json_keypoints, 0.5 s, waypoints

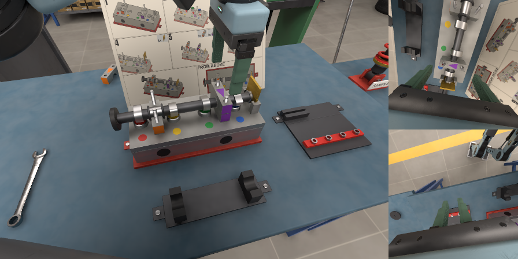R 366 -330 1039, 0 0 -100, -36 93 0, 22. L 529 -8 1024, 0 1 -100, 93 36 0, 96. Base. Head 8 51. Camera 212 10 1231, 62 8 -78, 13 -99 0
{"right": {"points": [365.9, -330.1, 1158.7, 373.8, -349.9, 1038.8, 358.5, -310.7, 1038.7]}, "left": {"points": [529.2, -8.9, 1143.7, 583.2, 13.1, 1023.9, 475.3, -28.4, 1023.5]}, "base": [0.0, 0.0, 0.000], "head": [0.134, 0.893]}

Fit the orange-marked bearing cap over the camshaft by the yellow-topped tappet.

{"right": {"points": [365.6, -330.6, 1158.7, 374.0, -349.8, 1038.7, 358.3, -310.8, 1038.7]}, "left": {"points": [528.9, -8.5, 1143.4, 582.5, 12.5, 1023.3, 474.1, -27.7, 1023.5]}, "base": [26.0, 31.3, 0.005]}
